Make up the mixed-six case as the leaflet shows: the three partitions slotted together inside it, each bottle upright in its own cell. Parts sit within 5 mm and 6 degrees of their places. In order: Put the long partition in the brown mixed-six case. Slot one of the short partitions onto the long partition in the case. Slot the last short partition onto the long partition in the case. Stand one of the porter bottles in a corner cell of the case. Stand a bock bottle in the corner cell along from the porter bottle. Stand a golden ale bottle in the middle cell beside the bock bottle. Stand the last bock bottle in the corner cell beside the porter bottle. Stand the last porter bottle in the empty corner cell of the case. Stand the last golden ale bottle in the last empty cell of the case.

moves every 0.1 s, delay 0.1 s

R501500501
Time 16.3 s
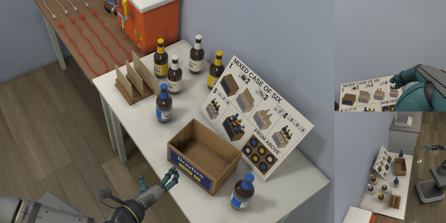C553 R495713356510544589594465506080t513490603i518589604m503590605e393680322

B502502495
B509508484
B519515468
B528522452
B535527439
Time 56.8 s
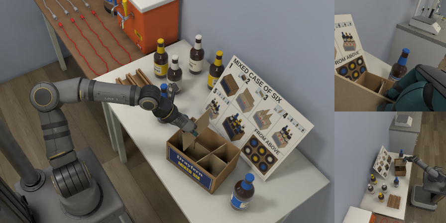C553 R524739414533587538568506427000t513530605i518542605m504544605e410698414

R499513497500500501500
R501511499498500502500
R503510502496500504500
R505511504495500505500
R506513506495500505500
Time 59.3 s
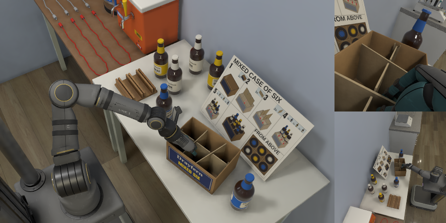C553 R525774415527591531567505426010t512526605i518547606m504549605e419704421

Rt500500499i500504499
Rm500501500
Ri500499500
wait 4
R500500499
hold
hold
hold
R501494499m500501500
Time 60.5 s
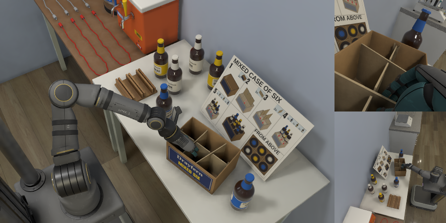C553 R525774415527591531567505426015t513525604i518553605m504553605e419704421

R501487498
R503475497e495498498
R504464494
R509454488500499499500
R511451484501498499500
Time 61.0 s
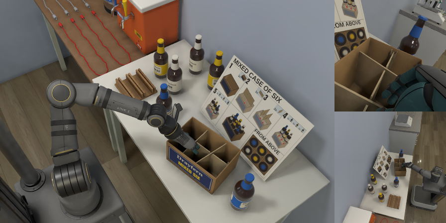C553 R526768415527591531567506426015t513525604i518553605m504554605e418703420

R510464486e504479484
R506480491e504480484
R505490493501499499500t500496500i500504500m500504500e504480483
R511483484504497497500t500490500i500510500m500510500
R520474471507494494500t500486500i500514500m500514500
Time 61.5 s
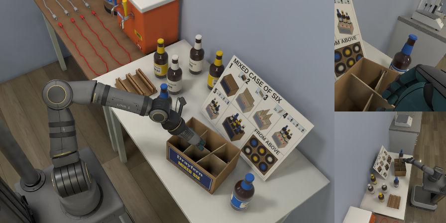C553 R529754410527590533569506428017t512525604i518554605m504554605e419696414

R528471458510491491500
R532475451511489490500
R534482447512488489500
R535485445513488488500i500501500
R535490448513489488500
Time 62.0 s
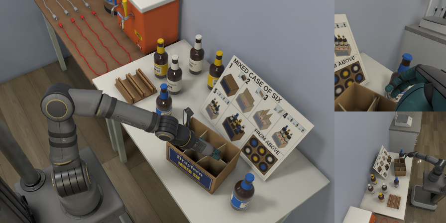C553 R539744395531582548578506438044t512511604i518567605m504568605e429679390

R534493450512489488500
R534498451512490489500
R535500449511490490500
R534501450510491491500
R531503454509493492500
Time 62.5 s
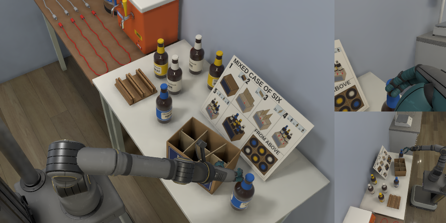C553 R554740375534567566588503452045t512511604i518568605m504568605e443680344

R524504464506495494500
R517503475504497496500
R510502486
hold
hold
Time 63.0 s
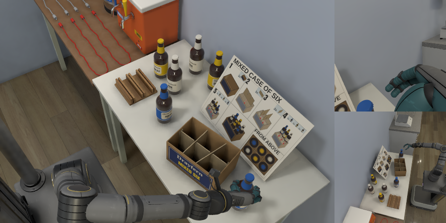C553 R563741361533558574591500459045t512511604i518568605m504568605e449693325

hold
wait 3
R500499502
hold
hold
hold
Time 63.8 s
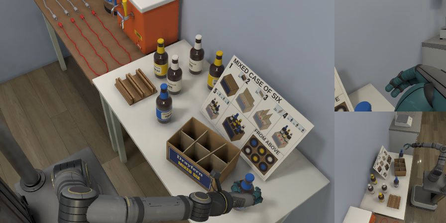C553 R564741361534558574591499459045t512511604i518568605m504568605e449694325

R502506503
R503513506
R505523511501500501500
R507529515
R509533518
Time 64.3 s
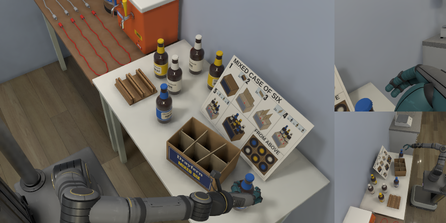C553 R564744362534558574591500459045t512511604i518568605m504568605e451695324

R510532520t500503500i500497500m500497500
R509526520t500505500i500495500m500495500
R507519517t500505500i500495500
R505511511t500505500i500495500m500495500
Rt500504500i500494500m500495500
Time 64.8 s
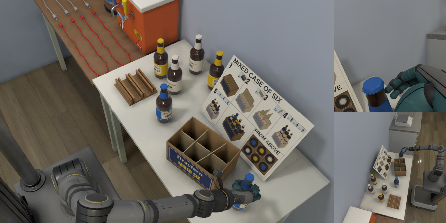C553 R568756370533558575591501459037t513514604i518564606m504564605e459701323

R501501502t500504500i500494500m500495500
Rt500504500i500494500m500495500
Rt500499500i500498500m499500500
Rt501508498i500494498m500498499
Rt501517496i499488496m500495498
Rt502523493i499485495m500493497
Rm500493498
Rt502522494i499484496m500492498
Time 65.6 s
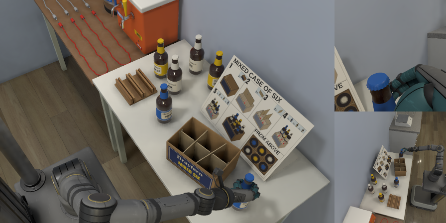C553 R568758371533558575591501459026t513520604i518558605m503559605e460702324

R500496500i499484495
R500490500
R500478500
R500462501500499499500
R498448503500497499500
R496435505500495499500
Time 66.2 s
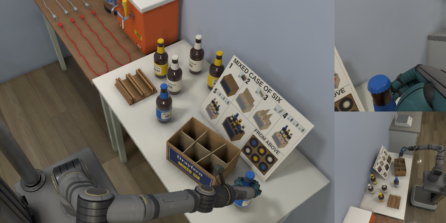C553 R568750371533558575591500459026t510519604i517557605m503559605e458698326

R493431511500492500500e484476518
R489431518500489500500e485481516
R484439527499486500500e487485513
R478447535499484500500
R472458544499483500500t506522493
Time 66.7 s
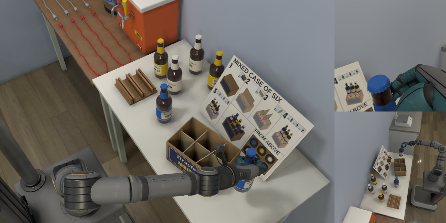C553 R564724378522558578596500472026t510519604i517557605m503559605e452689333

R468469551500482500500
R465480556500482500500
R464488559499481500500
R463493561499482500500
R462496562499482500500
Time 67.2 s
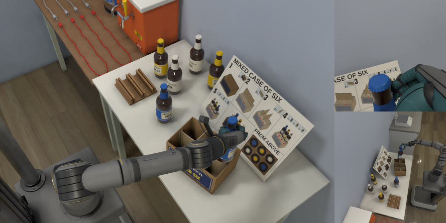C553 R551714397504559580600500495026t512519604i517557605m503559605e448685337

R462499560500484500500
R463502558500485500500
R466505553500488500500
R471509546500491500500
R477510535500494500500
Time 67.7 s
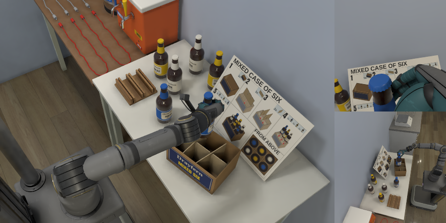C553 R533715424485560578598500519026t512519604i517557605m503558605e448683340

R484510523
R491506513
R496503505
hold
hold
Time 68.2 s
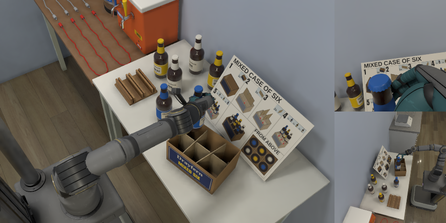C553 R528719432482560578597500523026t512519604i517557605m503558605e448683342

hold
hold
hold
R501498499
hold
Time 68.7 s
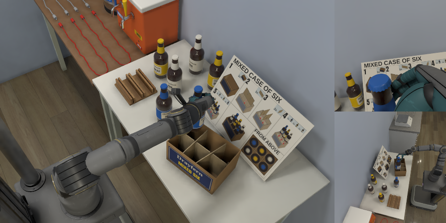C553 R528719432482560578597500523026t512519604i517557605m503558605e448683342

hold
hold
R501504499
R501510498
R501515499t503522493
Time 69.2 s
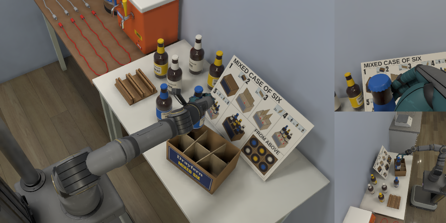C553 R528719432482560578597500523026t512519604i517557605m503558605e449683342

R500516500
R500516502
R500517502
R500522501
R500528499
